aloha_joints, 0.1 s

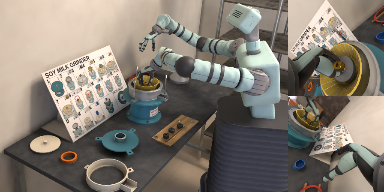R joints 62 62 -10 80 -121 95 126, 631 -322 282, 12 12 -99, 70 70 17, 80, tips 13 -8 104, 18 84 106, 3 87 105. L joints 113 37 -89 89 88 -76 97, 602 -23 202, -1 1 -100, -98 18 1, 20, tips 13 -22 104, 20 -55 105, 5 -55 105. Torso joints 153. Base. Camera 439 1610 978, 9 -88 -46, -99 -13 5
[1.964, 0.640, -1.559, 1.559, 1.538, -1.333, 1.694, 0.25, 0.013, -0.022, 0.104, 0.020, -0.055, 0.105, 0.005, -0.055, 0.105, 1.088, 1.087, -0.181, 1.401, -2.119, 1.659, 2.194, 1.00, 0.013, -0.008, 0.104, 0.018, 0.084, 0.106, 0.003, 0.087, 0.105, 0.153, 0.000, 0.000, 0.000]

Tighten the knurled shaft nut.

[1.837, 0.720, -1.418, 1.538, 1.609, -1.083, 0.957, 0.07, 0.013, -0.037, 0.100, 0.019, -0.046, 0.103, 0.005, -0.048, 0.102, 1.086, 1.089, -0.179, 1.402, -2.117, 1.659, 2.193, 0.99, 0.013, -0.008, 0.104, 0.018, 0.086, 0.105, 0.003, 0.087, 0.105, 0.153, 0.000, 0.000, 0.000]
